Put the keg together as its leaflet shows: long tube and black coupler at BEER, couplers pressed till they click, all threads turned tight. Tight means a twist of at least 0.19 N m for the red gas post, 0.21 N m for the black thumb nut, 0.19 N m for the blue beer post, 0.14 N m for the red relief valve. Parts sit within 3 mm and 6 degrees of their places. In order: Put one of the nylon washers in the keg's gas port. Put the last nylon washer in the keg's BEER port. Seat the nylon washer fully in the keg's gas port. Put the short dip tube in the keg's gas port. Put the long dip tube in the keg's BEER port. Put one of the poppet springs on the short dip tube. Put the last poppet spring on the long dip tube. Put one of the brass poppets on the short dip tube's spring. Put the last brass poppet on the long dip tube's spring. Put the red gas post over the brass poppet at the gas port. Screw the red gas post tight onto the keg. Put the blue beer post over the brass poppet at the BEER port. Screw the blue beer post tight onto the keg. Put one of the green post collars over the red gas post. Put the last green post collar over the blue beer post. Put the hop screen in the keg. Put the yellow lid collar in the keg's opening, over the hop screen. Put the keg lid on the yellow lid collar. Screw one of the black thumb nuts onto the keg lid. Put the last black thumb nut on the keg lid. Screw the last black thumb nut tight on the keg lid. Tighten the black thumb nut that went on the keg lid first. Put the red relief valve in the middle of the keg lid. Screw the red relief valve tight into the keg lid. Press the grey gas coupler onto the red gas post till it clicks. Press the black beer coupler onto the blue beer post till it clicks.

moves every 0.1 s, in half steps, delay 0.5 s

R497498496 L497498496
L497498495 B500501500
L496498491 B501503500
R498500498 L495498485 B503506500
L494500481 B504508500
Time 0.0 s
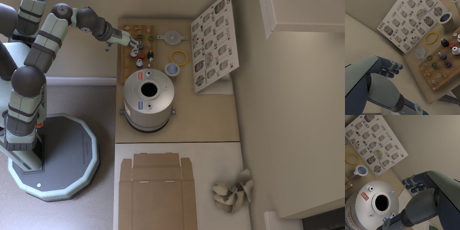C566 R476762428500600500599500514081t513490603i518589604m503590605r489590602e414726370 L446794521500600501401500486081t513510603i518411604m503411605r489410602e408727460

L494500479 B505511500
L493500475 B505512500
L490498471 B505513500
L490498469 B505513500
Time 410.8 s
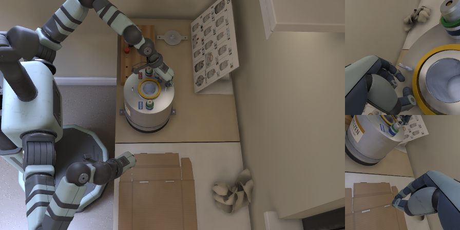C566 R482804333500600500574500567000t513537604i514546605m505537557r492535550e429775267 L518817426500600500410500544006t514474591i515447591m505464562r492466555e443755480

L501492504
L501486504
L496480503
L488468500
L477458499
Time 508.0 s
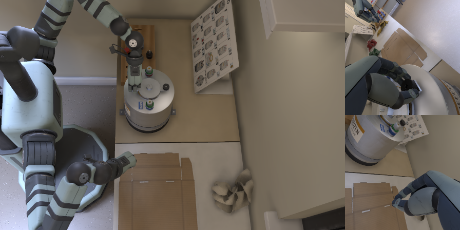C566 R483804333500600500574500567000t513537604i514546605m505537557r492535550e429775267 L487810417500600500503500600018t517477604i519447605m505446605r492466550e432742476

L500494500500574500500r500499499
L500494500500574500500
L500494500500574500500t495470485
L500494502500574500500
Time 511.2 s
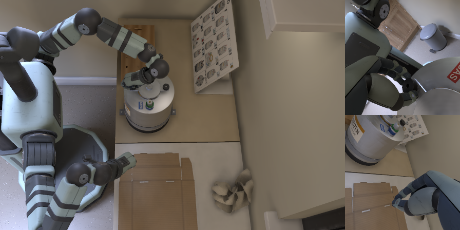C566 R483804332500600500574500567000t513537604i514546605m505537557r492535550e429775267 L487809416500600500600500501023t515478603i522444605m504442605r491464547e447743442

L496498501500440500500
L498498500500478500500
L500500500
hold
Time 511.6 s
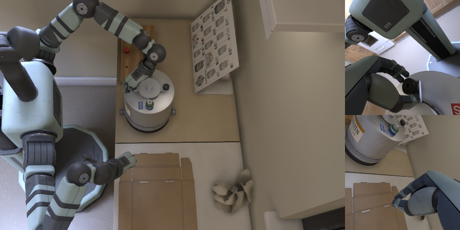C566 R483804333500600500574500567000t513537604i514546605m505537557r492535550e429775267 L487810416500600500566500575035t513484604i520436606m505437605r492466553e440742465

hold
hold
L497500505t500499500i500502500m500502500
L497504505t500495500i500506500m500505500
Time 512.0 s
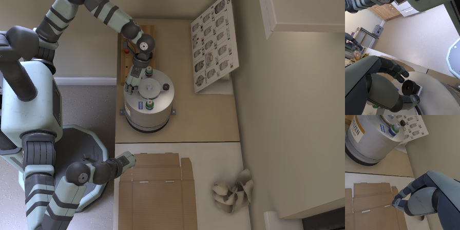C566 R482804333500600500574500567000t513537604i514546605m505537557r492535550e429775267 L486809416500600500534500594034t513484604i520437605m505438605r492466555e435741471

L499502504500502500500m500505500
L498500502i500506500m500505500
L498500502500502500500t500496500i500506500m500505500
L496500501500504500500t500496500i500506500m500505500
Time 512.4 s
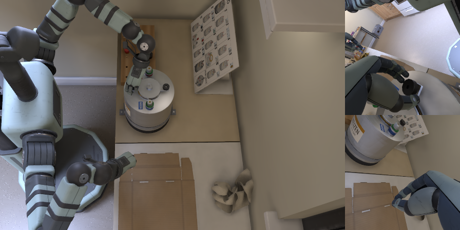C566 R482804333500600500574500567000t513537604i514546605m505537557r492535550e429775267 L487809416500600500534500594035t513484604i520437605m505438605r492466555e435741471

L496500503500516500500t500495499i499504499m500503499
L498500502500528500500t502481494i498509496m500509496r500500499
L499500504500544500500t503469487i497515494m499514493r500500497
L497498505498558500500t503469487i498517494m499514493
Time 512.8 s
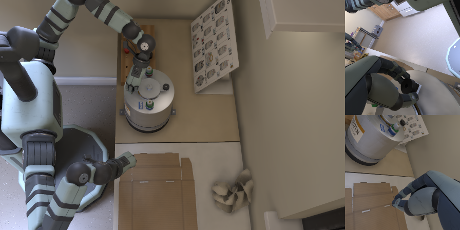C566 R483804333500600500574500567000t513537604i514546605m505537557r492535550e429775267 L487810417500600500535500594024t513480604i520443606m505443606r492466555e436742471

L496498503498564500500t501477491i499515495m500511495
L497498505500566500500t499474489i499518493m501512494r500500498
L497498505500570500500t497471487i497520493m501513494r500500498
L495496505500570502500t496471486i496520492m501514493r500500498
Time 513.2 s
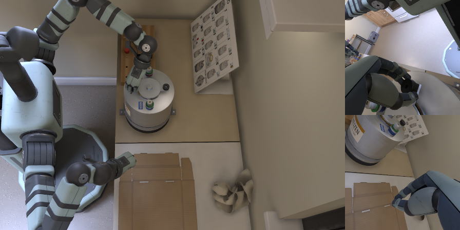C566 R482804332500600500574500567000t513537604i514546605m505537557r492535550e429775267 L487810417500600500549500587020t514478604i520445605m505445605r492466555e439742466

L495496507500554502500r500500498
L497498507500536500500t495470486r500500498
L497496507500526500500t495471486r500499498
L498496509500524500500e503498473
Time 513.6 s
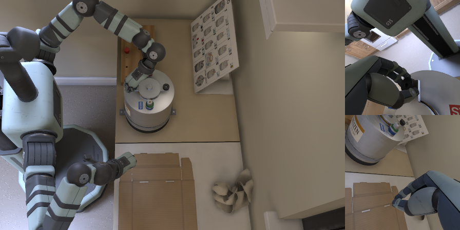C566 R483804332500600500574500567000t513537604i514546605m505537557r492535550e429775267 L487810416500600500580500560017t518475604i521444605m504447604r492466552e444743458

L497498507500526500500
L497496507500526500500t494471486r500499499
L498496509500522500500
L498496509500518500500
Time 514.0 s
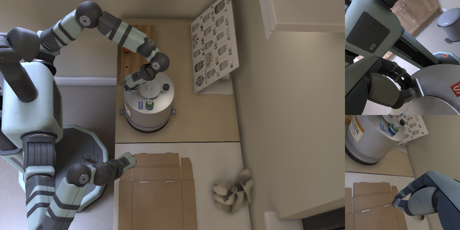C566 R483804332500600500574500567000t513537604i514546605m505537557r492535550e429775267 L487810416500600500598500522017t518475604i520444605m504447604r492466549e447744447

L497496507500518500500t493471486r500499499
L497498507500518500500
L498496509500516500500
L497496507500516500500
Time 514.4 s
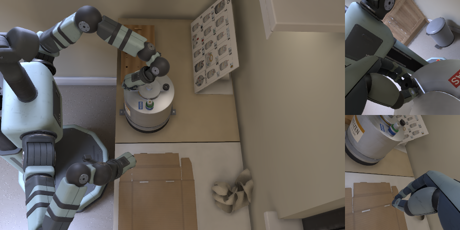C566 R482804332500600500574500567000t513537604i514546605m505537557r492535550e429775267 L487810416500600500600500505017t518475604i520444605m504446604r492465548e447743443

hold
L497496507500504500500
hold
Lt494471486i498519493
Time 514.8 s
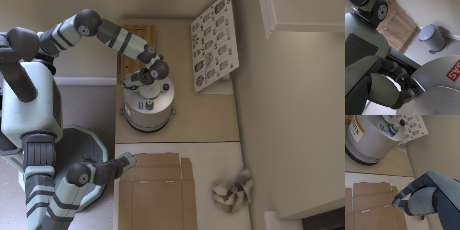C566 R482804332500600500574500567000t513537604i514546605m505537557r492535550e429775267 L487810416500600500600500491018t515475604i520444605m504446605r492464547e447743439

L496500503
hold
hold
hold
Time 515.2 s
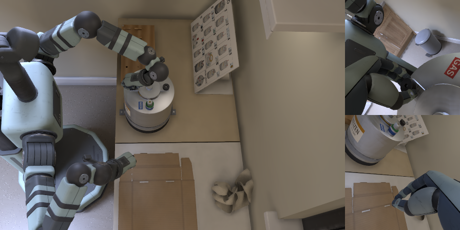C566 R483804332500600500574500567000t513537604i514546605m505537557r492535550e429775267 L487810416499600500599501485018t514476604i520445605m504446605r492464547e447743438

hold
hold
hold
hold
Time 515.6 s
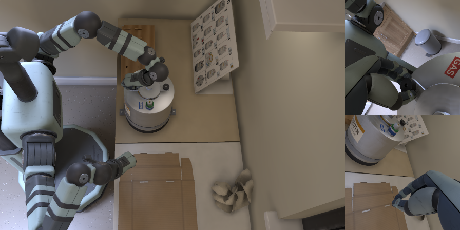C566 R483804333500600500574500567000t513537604i514546605m505537557r492535550e429775267 L487810416499600500599501485018t511476603i522446605m504446605r492464547e447743437

Lt499472488i496516494m500514494
L497498505t499486496i498508498m500507498
L497496507500500498500t500501500i500501500m500501500
L499496506500498498500i500499500m500499500
hold
Lt499500499i500499499m501499499
L499498504500498500500t500501500i500499500m501499500
L497498505500496500500t500505500i500494500m501496499r500500501
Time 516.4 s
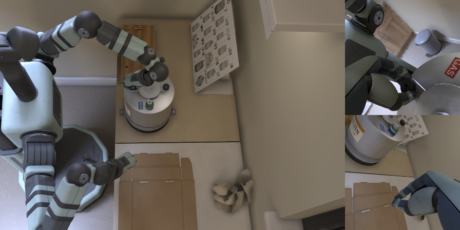C566 R483804332500600500574500567000t513537604i514546605m505537557r492535550e429775267 L487810416499600500599501485019t511477604i522446605m504445605r492464547e447743438

L496496503t501508500i499491500m501492499r500501504
L498484500t501510501i498489500m501487499r500501505
L497472505500498498500t501509501i498491500m500490501
L493468526500492498500t501506501m500495501r500501504
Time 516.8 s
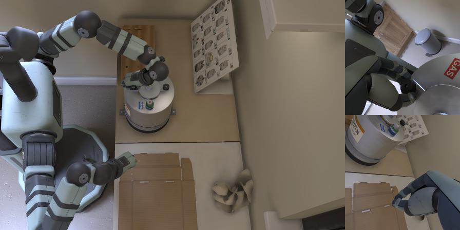C566 R482804332500600500574500567000t513537604i514546605m505537557r492535550e429775267 L487810417500600500599500486023t511479603i522444605m504442605r492464547e447743438

L488476551500482500500r500501504
L485492575500464500500m500501500
L484508589500446500500
L484526589500434500500
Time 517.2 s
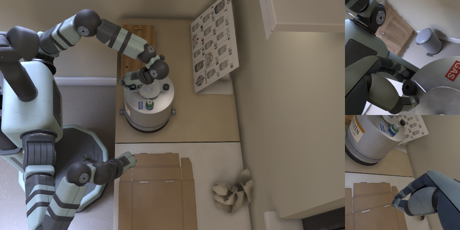C566 R483804333500600500574500567000t513537604i514546605m505537557r492535550e429775267 L487808417500600500599500488041t511487604i521434605m505432604r492465551e447743439

L483538583500430500500
L483544577500428498500
L486546570500428498500
L488548568500428500500
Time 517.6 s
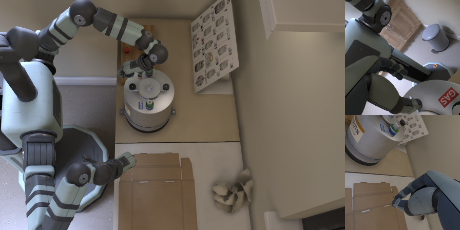C566 R482804333500600500574500567000t513537604i514546605m505537557r492535550e429775267 L484805432500600500599500514049t512491605i520430605m505430605r492466555e441739451

L487550566500430500500
L487550564502430500500
L488550562502430500500e458518566
L488550562500428498500e455524567
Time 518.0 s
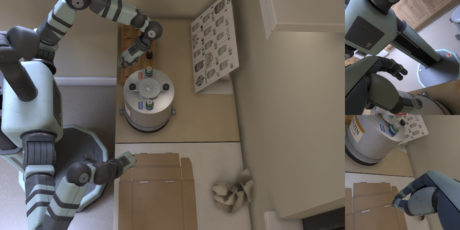C566 R482804333500600500574500567000t513537604i514546605m505537557r492535550e429775267 L482815449500600500577500563049t512491605i520430605m505430605r492466555e435739467

L488550562500428498500e453524561
L489552564502430500500e454528554
L489556566502430500500e454530552
L488558568500428500500
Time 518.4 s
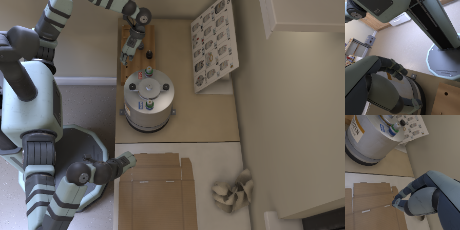C566 R482804333500600500574500567000t513537604i514546605m505537557r492535550e429775267 L479826463499600500533500594049t512491605i520430605m505430605r492466555e427742481

L486560570500430500500
L488560570502436500500
L490558561502448500500
L494550540500468498500
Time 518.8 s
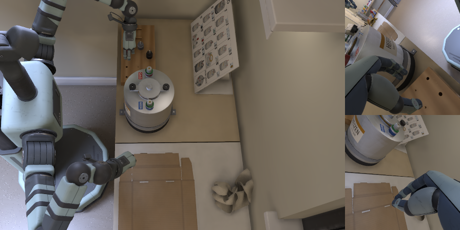C566 R482804333500600500574500567000t513537604i514546605m505537557r492535550e429775267 L477838478500600500480500598049t512491605i520430605m505430605r492466555e417748494

L496538521
L498520509502498500500
L498506500
hold
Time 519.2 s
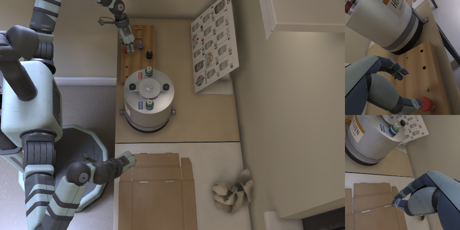C566 R482804333500600500574500567000t513537604i514546605m505537557r492535550e429775267 L474852493499600500437500577049t512491605i520430605m505430605r492466555e408756503

hold
hold
hold
hold
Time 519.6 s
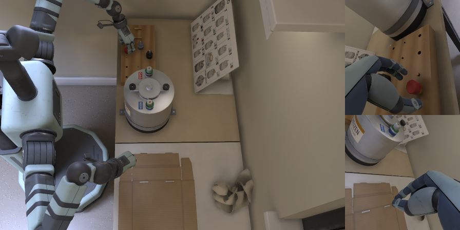C566 R483804333500600500574501567000t513537604i514546605m505537557r492535550e429775267 L474857496500600500432500574049t512491605i520430605m505430605r492466555e408760505

L500498498
L501498496
hold
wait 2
L498506500t500497500i500504500m500504500
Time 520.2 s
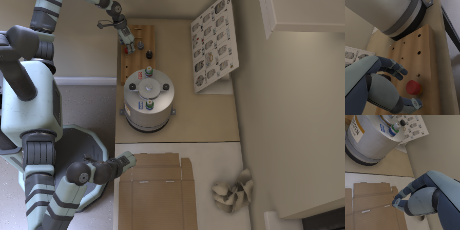C566 R482804333500600500574501567000t513537604i514546605m505537557r492535550e429775267 L474857495500600500433500574049t512491605i520430605m505430605r492466555e409760505

L500514500t500495500i500505500m500505500
L502516500i500505500m500505500
L500514500t500496500i500505500m500505500
L498512498t500496500i500505500m500505500
L498508498t500496500i500505500m500505500
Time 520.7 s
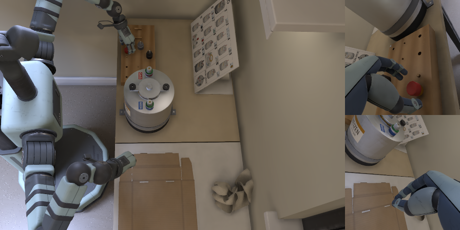C566 R482804333500600500574500567000t513537604i514546605m505537557r492535550e429775267 L474858495500600500433500574048t512491605i520431605m505431605r492466555e409760505

L498504498t500495500i500505500m500505500
L498500498500502500500t500495500i500505500m500505500
Lt500495500i500505500m500505500
L500498500500502498500t500495500i500505500m500505500
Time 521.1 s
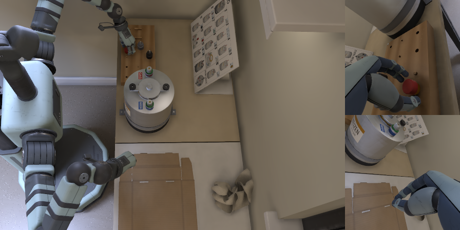C566 R482804333500600500574501567000t513537604i514546605m505537557r492535550e429775267 L474861495500600500433500574037t512486605i520437605m505437605r492466555e411762505

Lt500495500i500505500m500505500
L498498500500502500500t500499500i500503500m500501500
L498500498500504500500t500494498i499502499m500502498
L498500498t501488496i499504498m500505497r500500498
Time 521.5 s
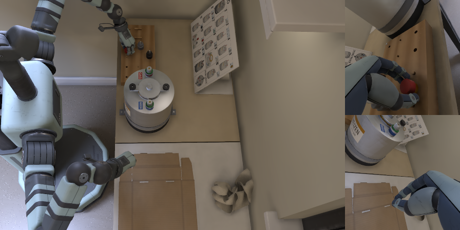C566 R482804333500600500574501567000t513537604i514546605m505537557r492535550e429775267 L474862495500600500433500575026t513481605i520443605m505443605r492466555e411763505

Lt502483495i499506498m500507497
Lt501485496r500500498
Li499507498r500500498
Lr500500498
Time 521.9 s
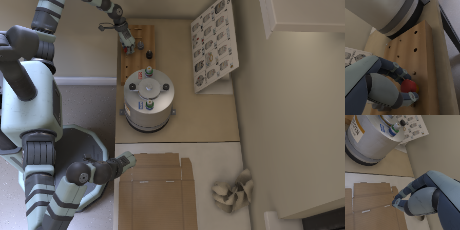C566 R482804333500600500574500567000t513537604i514546605m505537557r492535550e429775267 L474862495500600500435500576021t512480605i520446606m505445606r492466555e411763505

L498496500r500500498
L500480498
L499460496r500500498
L502442481
L507432466e484462481
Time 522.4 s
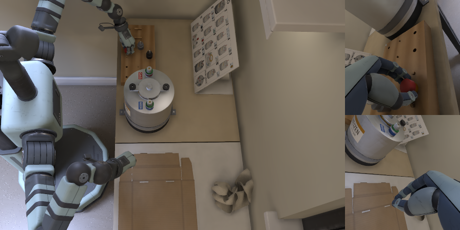C566 R482804333500600500574501567000t513537604i514546605m505537557r492535550e429775267 L474862495500600500435500576019t513477604i520446605m505445605r492466553e411763505

L515422454500500502500r500499498e485460477
L518416447
L517414445
L517416443500498500500
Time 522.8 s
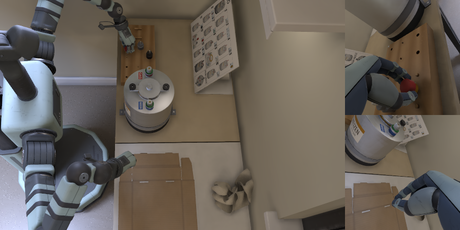C566 R482804333500600499574501567000t513537604i514546605m505537557r492535550e429775267 L475856494501600500435500576019t513477604i520446605m505446605r492466550e409758503

L519416443r500499499
L519416445
L519416443500500500500
L520420439
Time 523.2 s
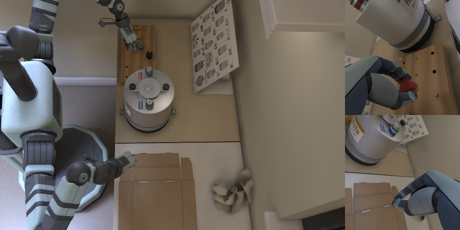C566 R482804333500600500574501567000t513537604i514546605m505537557r492535550e429775267 L478842486500600500435500576019t513477604i520446605m505446605r492465548e406751499

L523424434500498500500
L525430432
L525440425
L528450419500500500500
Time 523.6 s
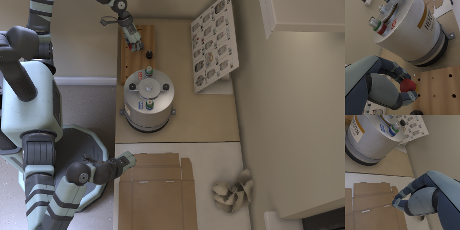C566 R482804333500600500574501567000t513537604i514546605m505537557r492535550e429775267 L483823473500600500434500575019t513477604i520446605m505446605r492464547e404742492

L531462412e537484464
L534474409500498500500e545488462
L534488407e550490457
L534496407e551492453
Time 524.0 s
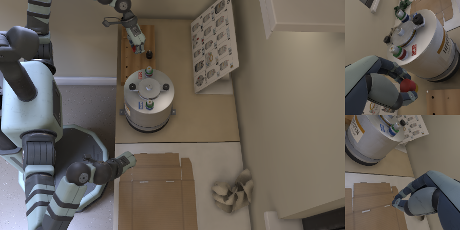C566 R482804333500600500574500567000t513537604i514546605m505537557r492535550e429775267 L488806459500600500434500575019t513477604i520446605m505446605r492464547e405736485

L531502414e550496453
L525506425e544500456
L514516450e533504471
L507522474e524506487
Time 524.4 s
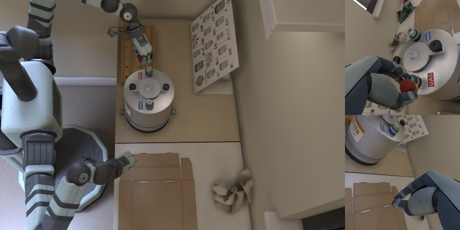C566 R482804333500600500574500567000t513537604i514546605m505537557r492535550e429775267 L497797437499600500433500574019t513477604i520446605m505446605r492464547e415731474

L501516494e513506495
Le506504499
L496498503
hold
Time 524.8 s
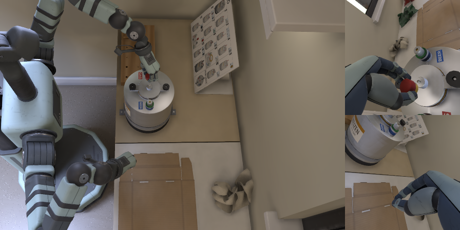C566 R483804332500600500574500567000t513537604i514546605m505537557r492535550e429775267 L503798419500600500433500574019t513477604i520446605m505446605r492464547e424731465

hold
hold
hold
hold
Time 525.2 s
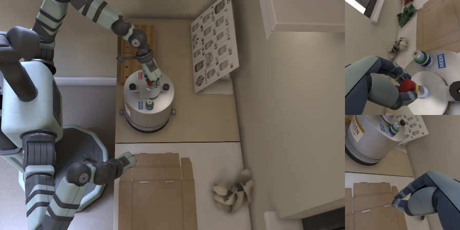C566 R482804333500600500574500567000t513537604i514546605m505537557r492535550e429775267 L504801417500600499433500574019t513477604i520446605m505446605r492464547e425732464

hold
L497500505502500500500
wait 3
L496502503498500500500
L495504505496500501500
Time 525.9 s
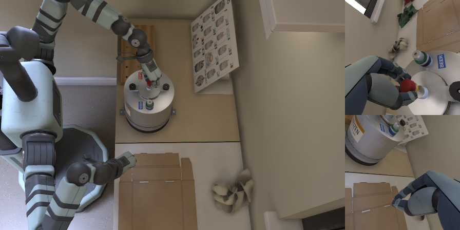C566 R482804333500600500574500567000t513537604i514546605m505537557r492535550e429775267 L504801417500600500433500574019t513477604i520446605m505446605r492464547e425732464

L495504505
L495504505498500500500
hold
hold
hold
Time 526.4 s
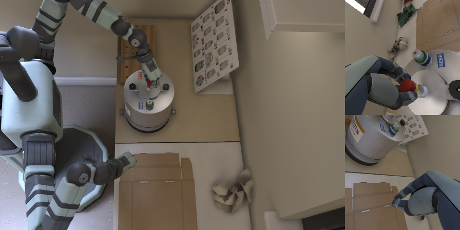C566 R482804332500600500574500567000t513537604i514546605m505537557r492535550e429775267 L504801417500600499433500574019t513477604i520446605m505446605r492464547e425732465

hold
hold
L500500500
hold
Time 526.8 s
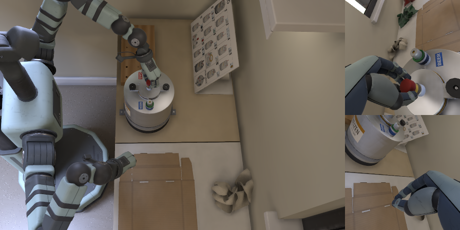C566 R482804332500600500574500567000t513537604i514546605m505537557r492535550e429775267 L503802418499600498433501574019t513477604i520446605m505446605r492464547e425732465

hold
hold
L498498502
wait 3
L498500500
L498502500
hold
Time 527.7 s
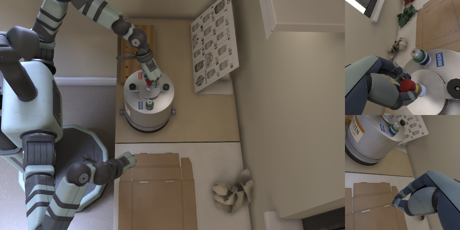C566 R482804333500600500574500567000t513537604i514546605m505537557r492535550e429775267 L504802418499600498433501574019t513477604i520446605m505446605r492464547e426732465

L496502503
L496504503
hold
L496502501
L496502501
L498502502
